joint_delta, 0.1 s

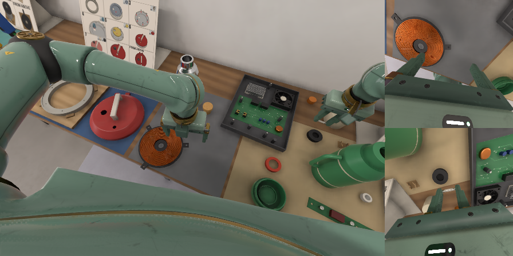R joints 61 58 -68 89 98 -95 -107, 494 -387 96, 7 -2 -100, 26 96 0, 31. L joints 80 27 -100 119 100 -99 124, 341 75 108, 0 0 -100, 0 -100 0, 110. Torso joints 368. Base. Camera 119 12 586, 47 9 -88, 18 -98 0

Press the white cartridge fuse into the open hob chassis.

R518441482516498464586469 L500500500500500500500500 B500500500
